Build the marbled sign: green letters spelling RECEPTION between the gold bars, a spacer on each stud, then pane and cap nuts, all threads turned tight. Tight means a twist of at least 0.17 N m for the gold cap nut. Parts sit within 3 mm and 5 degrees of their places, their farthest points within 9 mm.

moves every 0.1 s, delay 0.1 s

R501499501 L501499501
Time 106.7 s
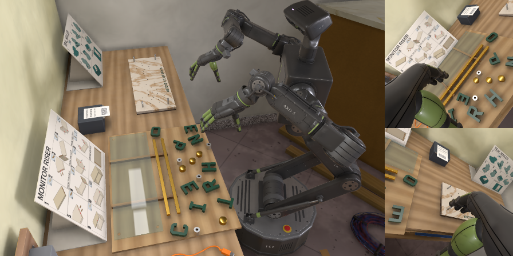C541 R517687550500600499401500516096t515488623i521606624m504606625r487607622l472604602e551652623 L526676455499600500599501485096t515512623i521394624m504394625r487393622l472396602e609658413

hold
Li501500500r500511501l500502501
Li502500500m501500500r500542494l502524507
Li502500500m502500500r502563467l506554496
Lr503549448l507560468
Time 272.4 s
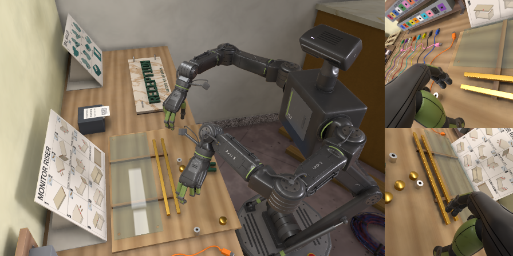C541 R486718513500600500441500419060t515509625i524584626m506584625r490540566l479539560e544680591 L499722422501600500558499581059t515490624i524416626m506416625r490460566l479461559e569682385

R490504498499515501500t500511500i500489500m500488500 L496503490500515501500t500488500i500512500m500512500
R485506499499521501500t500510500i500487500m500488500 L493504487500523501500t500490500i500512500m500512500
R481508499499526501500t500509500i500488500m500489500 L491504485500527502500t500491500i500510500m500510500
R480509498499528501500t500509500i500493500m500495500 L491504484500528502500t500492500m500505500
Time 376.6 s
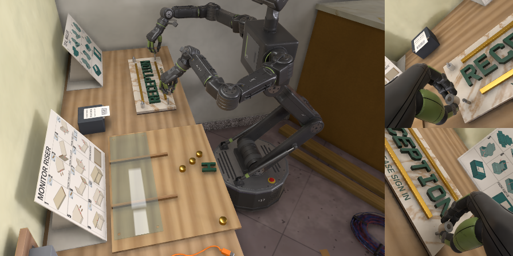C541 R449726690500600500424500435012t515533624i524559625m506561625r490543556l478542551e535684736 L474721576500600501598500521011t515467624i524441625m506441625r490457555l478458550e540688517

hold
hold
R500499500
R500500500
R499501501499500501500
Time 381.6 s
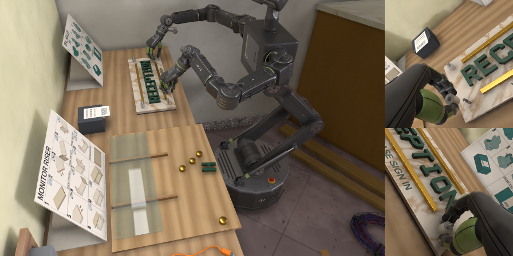C541 R447737692498600499424498435028t515525624i524568626m506569625r490542559l478541553e536687736 L474721576500600501598500521011t515467624i523441626m506440626r490457555l478458550e540688516

Rr500499504l500499503
Rr500500504l500500503
Rr500500502l500500502
Rr500500502
Rr500500502
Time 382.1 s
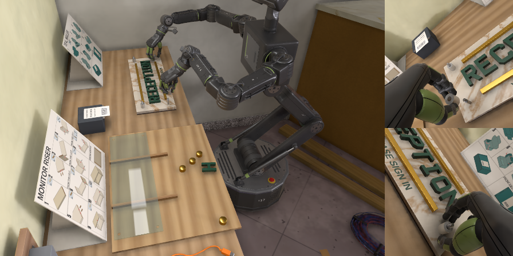C541 R447737692498600499424498435029t515525624i524569626m506569625r490541564l478540558e536687736 L474721576500600501598500521011t515467624i523441626m506440626r490457555l478458550e540688516

Rr500500502l501500501
Rr500499501
R501497499r500499501
R501494499l500499501
R501488499
R501483500
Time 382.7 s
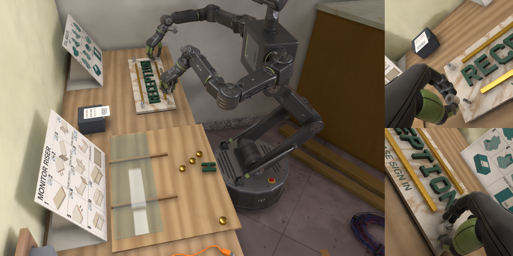C541 R447735692498600499424498435029t515525624i524569626m506569625r490540566l479539559e536686737 L474721576500600501598500521011t515467624i523441626m506440626r490457555l478458550e540688516

R501483500
R501486499
R501492499
hold
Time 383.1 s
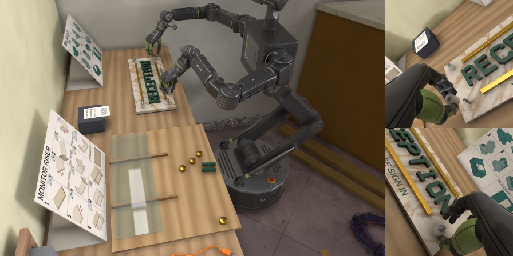C541 R447729692498600499424498435029t515525624i524569626m506569625r490540566l479539560e535685736 L474721576500600501598500521011t515467624i523441626m506440626r490457555l478458550e540688516

hold
L500501500
L500504501
L499508502
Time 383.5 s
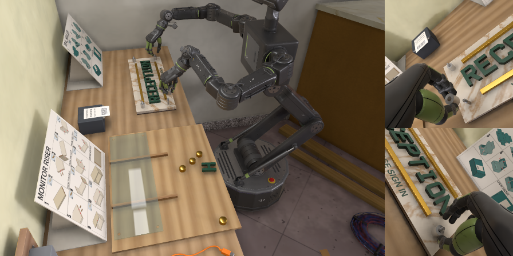C541 R447729692498600499424498435029t515525624i524569626m506569625r490540566l479539560e535685736 L474722576500600501598500521011t515467624i523441626m506440626r490457555l478458550e540688517

L498510503501501500500
L498509503
L499506501
L500503500
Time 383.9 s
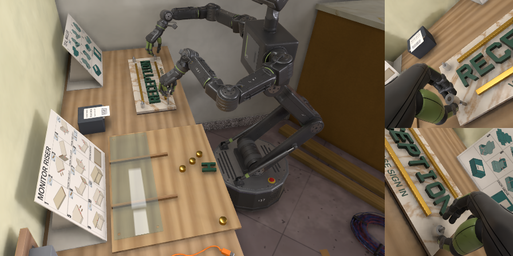C541 R447729692498600499424498435029t515525624i524569626m506569625r490540566l479539560e535685736 L473726577500600501598500520011t515467624i523441626m506440626r490457555l478458550e539691518

hold
hold
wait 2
L501500500500500501500
L501502500500500502500
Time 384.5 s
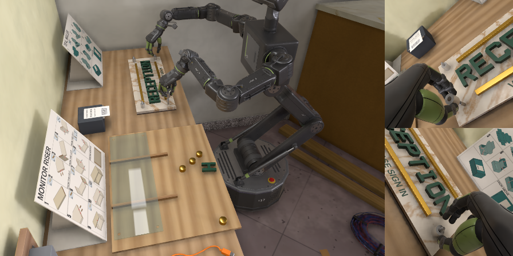C541 R447729692498600499424498435029t515525624i524569626m506569625r490540566l479539560e535685736 L473727578500600501598500520011t515467624i523441626m506440626r490457555l478458550e539691518

L502503499
L502503499500500501500
L501503499t501483495m500508497
L501503500
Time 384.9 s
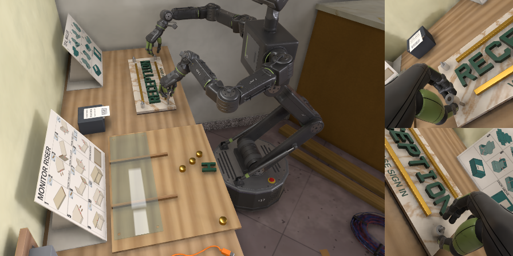C541 R447729692498600499424498435029t515525624i524569626m506569625r490540566l479539560e535685736 L473728578498600501598502520011t515467624i523441626m506440626r490457555l478458550e540692517

L501503499
hold
L501500499
hold
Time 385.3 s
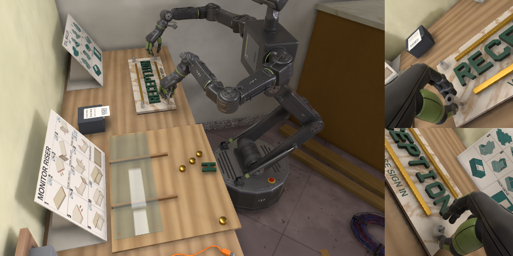C541 R447729692498600499424498435029t515525624i524569626m506569625r490540566l479539560e535685736 L473730577498600501598502520011t514467625i523441626m506440626r490457555l478458550e540693517

hold
L501500500
L501502500
L502505499
L502507499t503483494i499510496
L501509499
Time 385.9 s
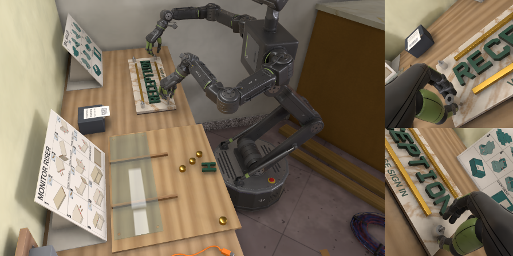C541 R447729692498600499424498435029t515525624i524569626m506569625r490540566l479539560e535685736 L473732577498600501598502520011t514467625i523441626m506440626r490457555l478458550e540694517

L501510500
L501509500
L501507499
L501505499
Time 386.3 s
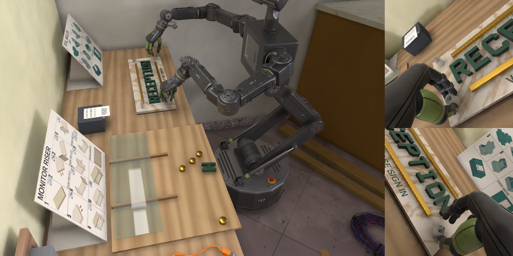C541 R447729692498600499424498435029t515525624i524569626m506569625r490540566l479539560e535685736 L473736578498600501598502520011t514467624i524441625m507440626r490457555l478458550e541696517

L501503499e499499501
L501501500e500498499
hold
hold
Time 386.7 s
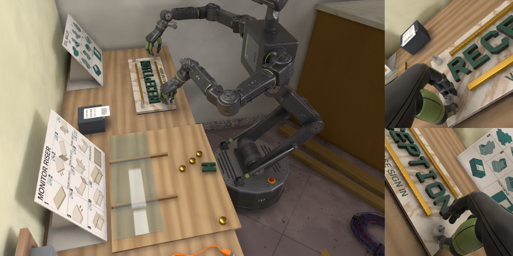C541 R447729692498600499424498435029t515525624i524569626m506569625r490540566l479539560e535685736 L473738578498600501598502520011t514467624i524441625m507440626r490457555l478458550e541696517

Lt502487496i498507497m500506497
Lt501496499i499503499m500502499
Lt500501500i500499500m500499500
Lt500503500i500497500m500497500
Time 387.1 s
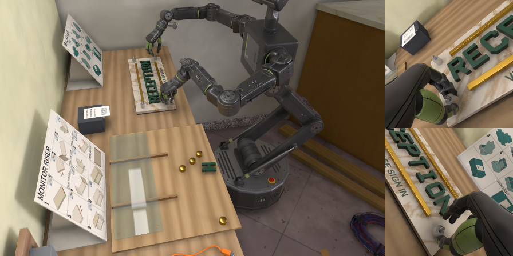C541 R447729692498600499424498435029t515525624i524569626m506569625r490540566l479539560e535685736 L473737578498600501598502520013t515468625i524440625m507440626r490457555l478458550e541696517

Lt500504500i500495500m500495500
Lt500508500i500491500m500490500r500502504l501502504
Lt501505500m500492500l500501503
Li500496500m500497500r500502507l501502505
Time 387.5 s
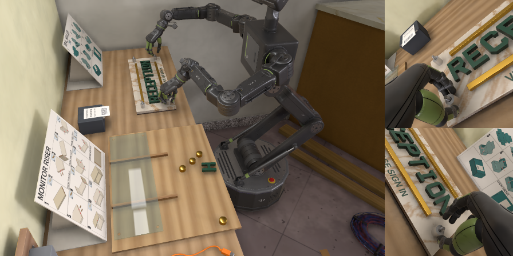C541 R447729692498600499424498435029t515525624i524569626m506569625r490540566l479539560e535685736 L473737578498600501598502520027t514474625i524433625m507432626r490458558l478459553e541696517

Lr500500504
Li500501500r500500502l500500502
Lr500500502l500500502
hold
Lr500500502
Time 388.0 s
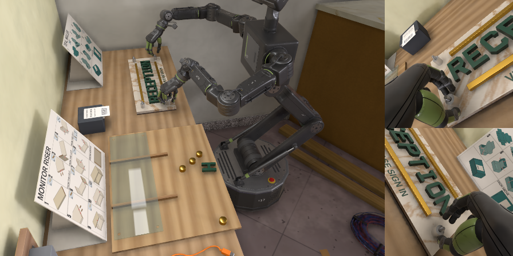C541 R447729692498600499424498435029t515525624i524569626m506569625r490540566l479539560e535685736 L473737578498600501598502520029t515475624i524432625m507431626r490459564l478461558e541696517

Lr500500502l501500502
hold
L501497499
L501494499r500501501
L501488499
L502484500
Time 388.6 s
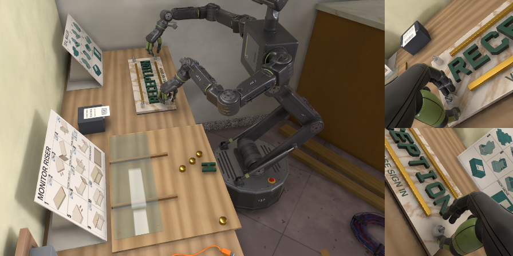C541 R447729692498600499424498435029t515525624i524569626m506569625r490540566l479539560e535685736 L473736577498600501598502520029t515475624i524432625m507431626r490460566l479461559e541695517

L501484500
L501487499
L501492499
hold
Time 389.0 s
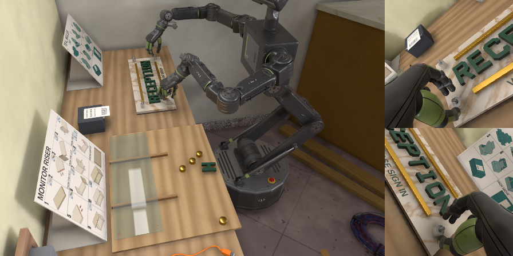C541 R447729692498600499424498435029t515525624i524569626m506569625r490540566l479539560e535685736 L473730578498600501598502520029t515475624i524432625m507431626r490460566l479461559e540693517

hold
hold
R501495499 L501496500
R501491499 L501492500
R501487499 L501487499
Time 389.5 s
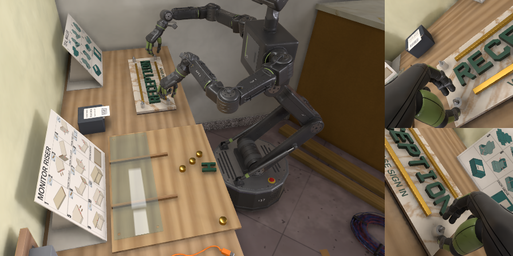C541 R447728692498600499424498435029t515525624i524569626m506569625r490540566l479539560e535685736 L473729578498600501598502520029t515475624i524432625m507431626r490460566l479461559e540692517

R501485499 L502484499
R501486499 L502485499
R501490500 L501489499
R501494500
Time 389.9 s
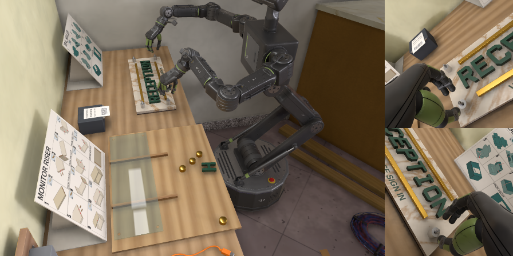C541 R447723692498600499424498435029t515525624i524569626m506569625r490540566l479539560e535684736 L473723577498600501598502520029t515475624i524432625m507431626r490460566l479461559e539690517

L501498500
hold
hold
hold
B502505500
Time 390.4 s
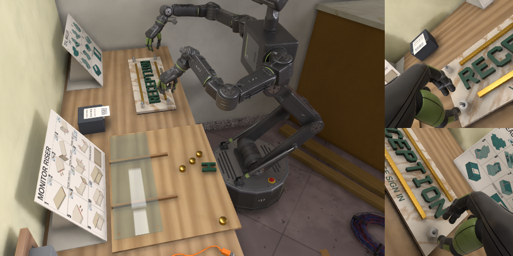C541 R447723692498600499424498435029t515525624i524569626m506569625r490540566l479539560e535684736 L473723578498600501598502520029t515475624i524432625m507431626r490460566l479461559e539689518

B505513500
B509522499
B513531499
R501498496 B516539499
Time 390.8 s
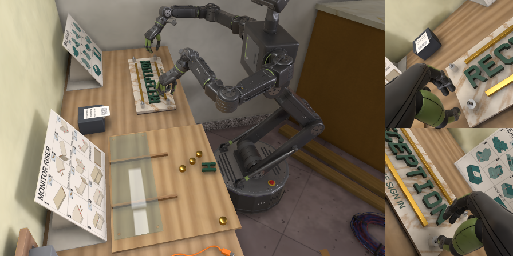C541 R446723683498600499424498435029t515525624i524569626m506569625r490540566l479539560e533684727 L471722569498600501598502520029t515475624i524432625m507431626r490460566l479461559e538690508

B519546499
B521552499
B523557499
B524560499
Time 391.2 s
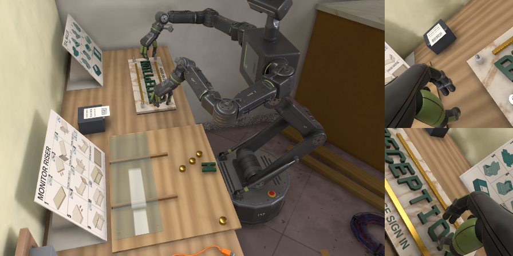C541 R442723660498600499424498435029t515525624i524569626m506569625r490540566l479539560e529684703 L467723545498600501598502520029t515475624i524432625m507431626r490460566l479461559e533690485

B525561499
B526562499
B526562499
B524560499
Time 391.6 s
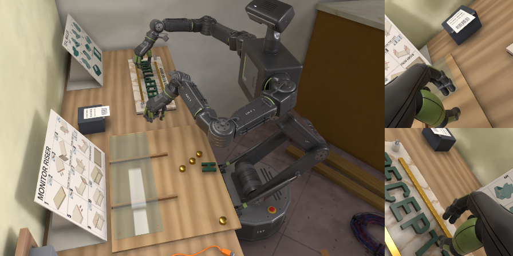C541 R436723631498600499424498435029t515525624i524569626m506569625r490540566l479539560e524684675 L461723516498600501598502520029t515475624i524432625m507431626r490460566l479461559e527689456

B523556499
B521551499
B519546499
B516539499
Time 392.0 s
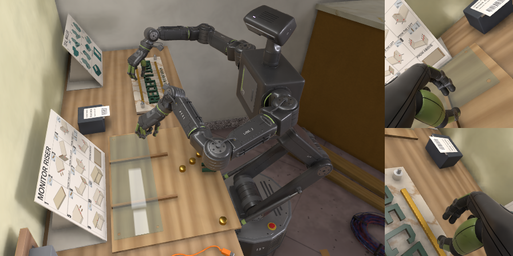C541 R432722607498600499424498436029t515525624i524569626m506569625r490540566l479539560e521684651 L457723492498600501598502519029t515475624i524432625m507431626r490460566l479461559e522689432

B513531499
B509523499
B505514500
hold
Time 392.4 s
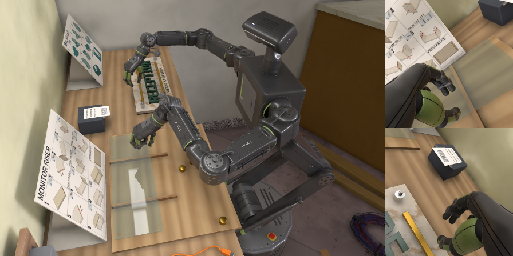C541 R430722595498600499423498436029t515525624i524569626m506569625r490540566l479539560e519684639 L454723481498600502598502519029t515475624i524432625m507431626r490460566l479461559e520689420

hold
hold
hold
hold
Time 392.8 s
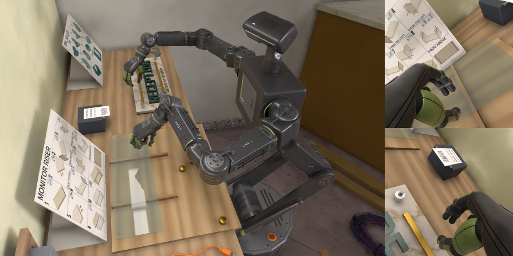C541 R430723597498600499423498436029t515525624i524569626m506569625r490540566l479539560e519684639 L454722482498600501598502519029t515475624i524432625m507431626r490460566l479461559e520689421

hold
hold
hold
hold
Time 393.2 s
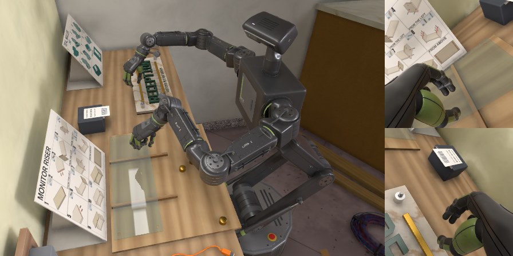C541 R430723596498600499424498436029t515525624i524569626m506569625r490540566l479539560e519684639 L454723481498600501598502519029t515475624i524432625m507431626r490460566l479461559e520689420

R501499494500504500500t500493500i500507500m500507500 L501499493500496499500t500506500i500493500m500494500
R501499486501509499500t500485500i500515500m500515500 L501499483501492498500t500515500i500484500m500485500
R502498474502517497500t500486500 L502499470502485497500t500514500
R502499465502524496500 L502500458502478496500
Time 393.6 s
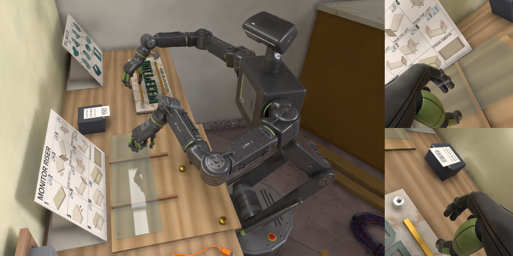C541 R430723590501600500415501447054t515512624i524582626m506582626r490540566l479539560e517683638 L455723475501600503595498531054t515487625i524418626m507418626r490460566l479461559e522689418

R502500459502528495500 L502500450502473495500
R501500457502530494500 L502500448503472494500
R501500456501532494500 L502500448504472494500e509496489
R501499457500532495500 L503500447504472495500e509494489
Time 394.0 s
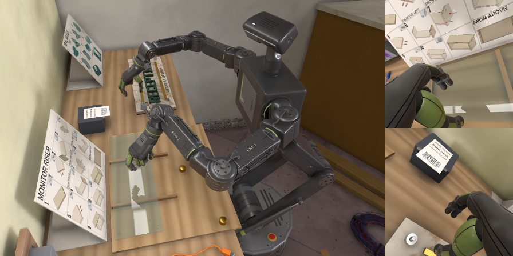C541 R430723572509600501401509489060t515509624i524584626m506584625r490540566l479539560e505683628 L455723452507599509574488567060t515491625i524416625m507416626r490460566l479461559e526689413

R502499457500532495500 L503499447504472496500
R502499457499532494500e469495455 L503499447505471497500
R502501457498532494500e473495454 L503500447506471497500
R502500458498531495500 L503500447506472497500
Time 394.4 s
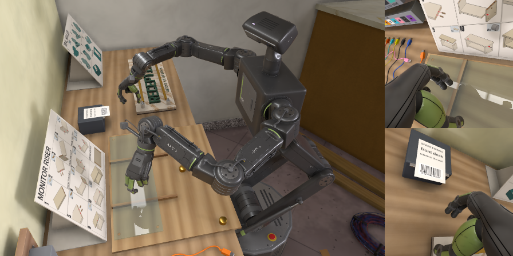C541 R431723553516598493408518536060t515509624i524584626m506584625r490540566l479539560e492681610 L456724430507598521537478590060t515491625i524416625m507416626r490460566l479461559e530688409

R502500459497531495500 L504500447506472498500
R502500459496532495500 L504499448506472499500
R503501459496532496500 L504501451506473500500
R503500459496531497500 L503503456505476501500
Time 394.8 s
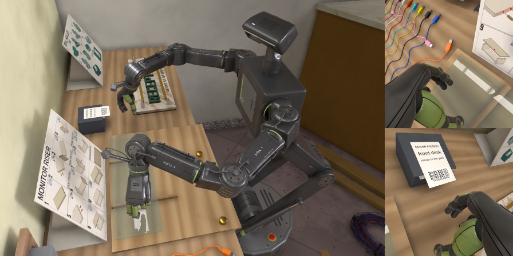C541 R431724534517596480437526573060t515509624i524584626m506584625r490540566l479539560e485681588 L457724407498595532497468595060t515491625i524416625m507416626r490460566l479461559e532687407

R503501460495530497500e495495452 L503508468503483501500
R503502463495529497500e498490455 L502511482502489500500e501501501
R502504471496524498500e501492463 L501510493e498499501
R502507479497517499500e502497473 L501506499e500502501
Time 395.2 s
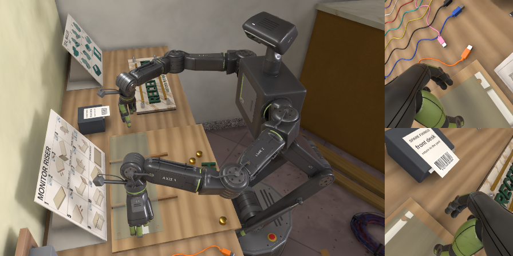C541 R432725517510594468473533590060t515509624i524584626m506584625r490540566l479539560e483679569 L457729397492593535479464591060t515491625i524416625m507416626r490460566l479461559e532687407

R502507489498510500500e501500485 L501502502e499505502
R501506497 Le499503502
hold
hold
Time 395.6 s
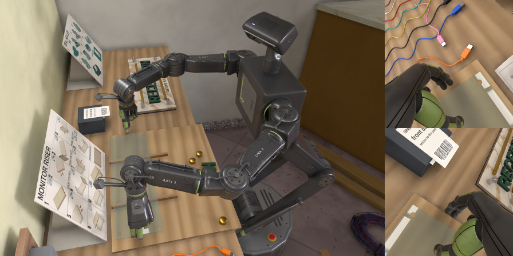C541 R432728514507594466481535592060t515509624i524584626m506584625r490540566l479539560e484679566 L457730397492594534480465591060t515491625i524416625m507416626r490460566l479461559e532688407

R501499501
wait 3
R501500503
R501500504 L501498503
hold
